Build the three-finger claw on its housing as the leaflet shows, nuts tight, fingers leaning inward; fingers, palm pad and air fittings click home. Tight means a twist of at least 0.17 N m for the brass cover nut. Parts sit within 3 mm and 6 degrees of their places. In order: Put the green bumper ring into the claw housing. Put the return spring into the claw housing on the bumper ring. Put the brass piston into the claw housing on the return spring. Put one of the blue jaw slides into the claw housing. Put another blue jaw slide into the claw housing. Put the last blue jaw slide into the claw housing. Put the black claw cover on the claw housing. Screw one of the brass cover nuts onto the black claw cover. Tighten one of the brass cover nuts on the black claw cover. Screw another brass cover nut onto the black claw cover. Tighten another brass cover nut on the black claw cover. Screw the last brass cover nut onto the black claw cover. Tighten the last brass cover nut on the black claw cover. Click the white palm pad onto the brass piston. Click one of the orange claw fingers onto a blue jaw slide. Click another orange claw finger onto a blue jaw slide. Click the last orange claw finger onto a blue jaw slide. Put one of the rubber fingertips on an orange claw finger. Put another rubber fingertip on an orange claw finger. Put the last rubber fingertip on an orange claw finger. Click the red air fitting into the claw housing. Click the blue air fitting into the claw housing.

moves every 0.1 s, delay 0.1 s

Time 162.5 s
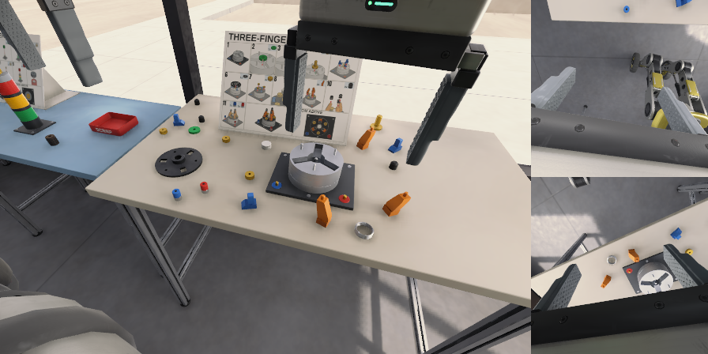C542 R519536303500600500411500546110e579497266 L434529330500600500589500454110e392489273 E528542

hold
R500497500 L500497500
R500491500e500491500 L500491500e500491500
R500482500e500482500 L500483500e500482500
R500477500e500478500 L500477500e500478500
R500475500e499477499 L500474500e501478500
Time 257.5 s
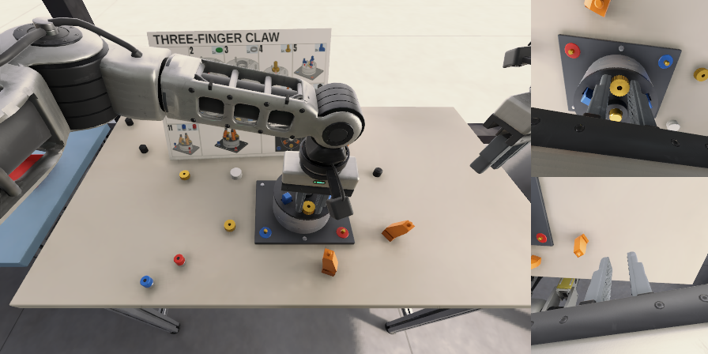C552 R590579318500600500595500530022e626529255 L519603312500600501402500521024e448534309 E500552

L500500499499553500500
L500500499500551501500
L500500499500542500500e500498500
L500500499499531500500
L500500499500517500500
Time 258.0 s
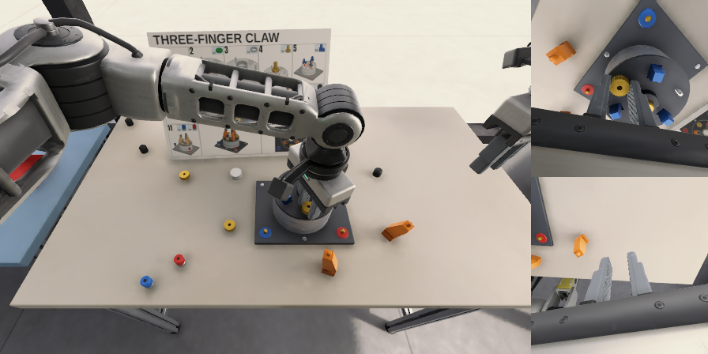C552 R590579318500600500595500530022e626529255 L519603312500600501460499592024e448534309 E500552

L500500500500505500500
hold
hold
L500500500500500500510
L500500500500500500508
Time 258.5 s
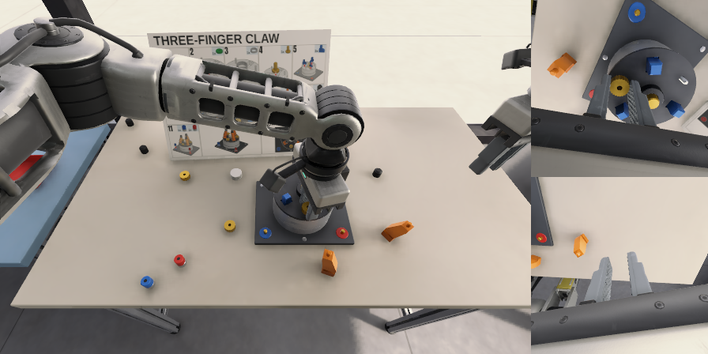C552 R590579318500600500595500530022e626529255 L519603312500600501474499597024e449534309 E500552

hold
hold
L500500500500491500500
L500500500500477500500
L500500500500463500500e499500500
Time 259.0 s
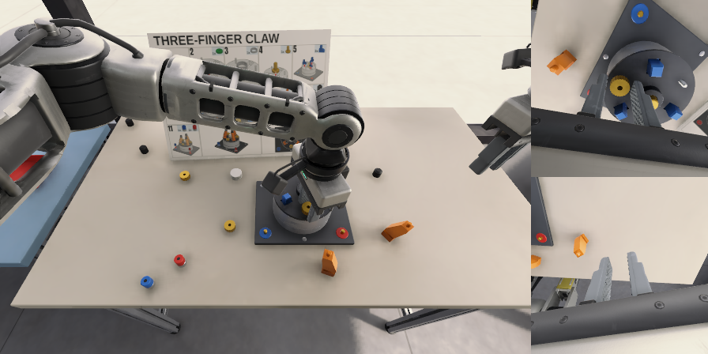C552 R590579318500600500595500530022e626529255 L519603312500600501465499593032e449534309 E500552

L500500500500451500500
L500500500500445500500e499501500
L500500500500444500500
L499500500500444500500e499501500
L500500500501443500500
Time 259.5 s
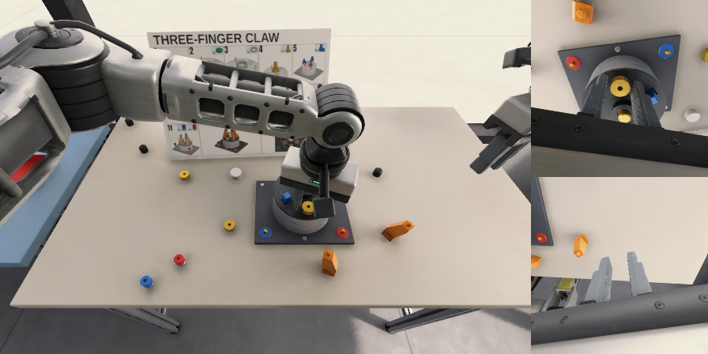C552 R590579318500600500595500530022e626529255 L519603312500600500403500524032e448535309 E500552

L500501500501443500500
L500500499500444500500e501501500
L500500500500444500500
L500500500500443500500
L500500500500443500500e500501500
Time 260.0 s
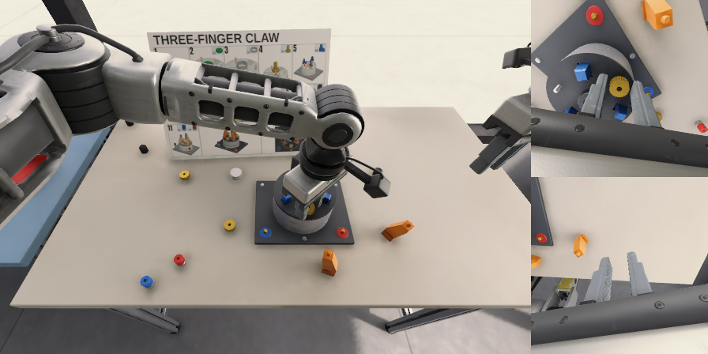C552 R590579318500600500595500530022e626529255 L519603312500600500433500425032e448536309 E500552

L500500501501444500500
L500500500501444500500
L500500500500443500500e500502500
L500500500500443500500
L500500500500444500500
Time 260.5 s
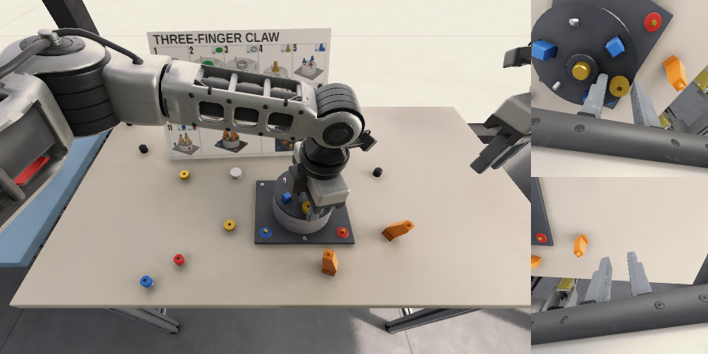C552 R590578318500600500595500530022e626528255 L519603312499600500535501406032e448536309 E500552

L500500499500444500500
L500500500500443500500e500500500
L500500500501443500500
L500500500501444500500
L500500500500444499500
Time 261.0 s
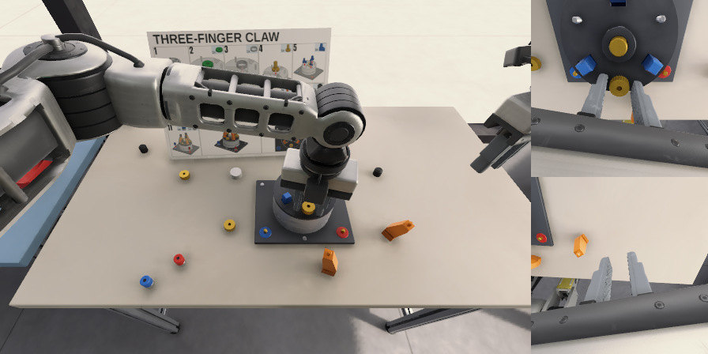C552 R590578318500600500595500530022e626529255 L519603312499600500597501477032e448538309 E500552

L500500501500443500500
L500500500500443500500e501502500
L501500499501444500500
L500500500501450500500
L500500500500461500500
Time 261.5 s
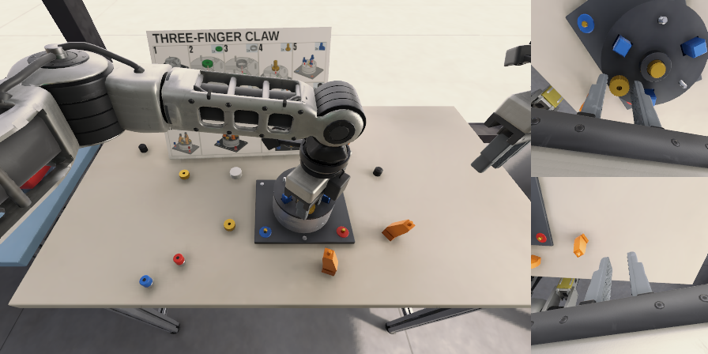C552 R590578318500600500595500530022e626528256 L519602312499600500559500581032e448540309 E500552

L499500500500476500468
L500500500500490500500
hold
hold
L500500500500509500500
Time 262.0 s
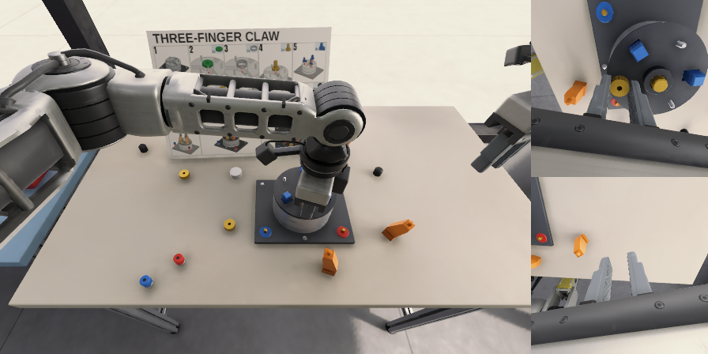C552 R590578318500600500595500530022e626528256 L519602312499600500532500595024e448541308 E500552

L500500500500523500500
L500500500500537500500e500493501
L500500500500549500500
L500500500500555500500
L500500500499556500500
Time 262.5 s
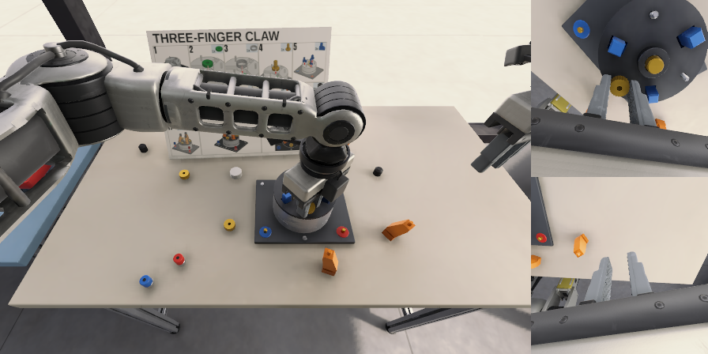C552 R590578318500600500595500530022e626528256 L519602312499600500576500565024e448539309 E500552

L500500500499556500500e500495500
L500500500500557500500
L500500500500557500500
L500500500499557501500
L500500500499556501500e503493501
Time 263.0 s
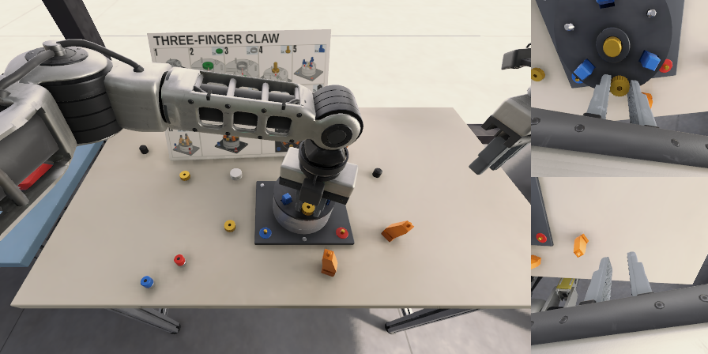C552 R590579318500600500595500530022e626529255 L519603312500600500589500454024e448539309 E500552

L500500500500556500500
L500500500500557500500
L500500500500557500500
L500500500500557500500e500497500
L500500500499557500500
